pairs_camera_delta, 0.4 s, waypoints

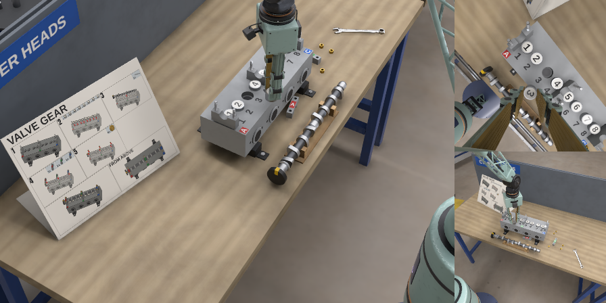R 124 -175 1853, 1 67 74, -19 -73 66, 33. Camera 1438, 0 -67 -74

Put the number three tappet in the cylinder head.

position x=-24 y=-12 z=+6 rotation rx=+0.1 ry=-17.2 rz=-18.3 grip=-33
